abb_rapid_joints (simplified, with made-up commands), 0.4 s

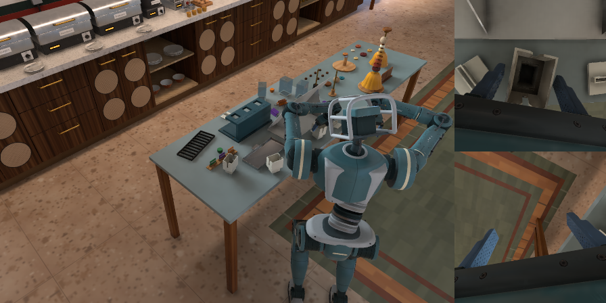R joints 109 38 -90 110 -71 96 -107, 397 -126 204, 0 0 -100, 0 100 0, 110. L joints 100 11 -110 71 81 -80 103, 596 91 76, 31 27 -91, 66 -75 0, 78. Torso joints 292. Base. Camera -1154 317 1362, 74 14 -66, 17 -98 -2
T_ROB_R: MoveAbsJ [109.4,38.1,-89.6,109.9,-71.3,96.3,-107.0], v10, fine, tool0;
T_ROB_R: g_MoveTo 110.0;
T_ROB_L: MoveAbsJ [99.7,10.9,-110.1,71.3,80.9,-80.3,102.9], v10, fine, tool0;
T_ROB_L: g_MoveTo 78.0;
Set_torso [292.3];
Set_base [0.0,0.0,0.0];

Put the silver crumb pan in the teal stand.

T_ROB_L: MoveAbsJ [99.6,11.0,-110.1,71.3,80.7,-80.2,103.0], v10, fine, tool0;
T_ROB_L: g_MoveTo 51.0;
